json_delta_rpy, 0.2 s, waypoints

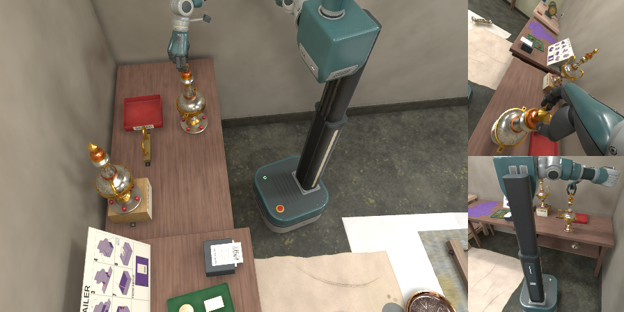R 472 -308 1129, 0 0 -100, 52 85 0, 32, tips 15 23 124, 24 71 126, 6 70 125, -10 40 66, -21 39 59. Base. Camera 669 761 2165, -19 -48 -86, -93 36 0

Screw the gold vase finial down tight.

{"arm": {"position": {"x": 0.5, "y": 1.2, "z": 0.1}, "rotation": {"roll": 0.1, "pitch": 0.0, "yaw": 26.5}, "thumb": {"thumb_x": -0.1, "thumb_y": 0.1, "thumb_z": 0.0}, "index": {"index_x": 0.0, "index_y": 0.1, "index_z": 0.0}, "middle": {"middle_x": 0.0, "middle_y": 0.1, "middle_z": 0.0}, "little": {"little_x": -0.1, "little_y": -0.8, "little_z": 0.7}}, "base": {"forward": -0.1, "left": 0.0, "turn_left": 0.0}}
